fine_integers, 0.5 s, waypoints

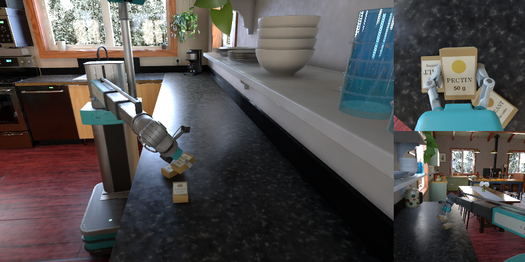R 761 398 986, -36 52 -78, 83 55 -1, 49. Camera 1513 307 1418, -91 17 -38, 19 98 -1
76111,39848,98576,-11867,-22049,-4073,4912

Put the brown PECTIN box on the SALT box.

71867,37074,97899,-12100,-22507,-3852,4578
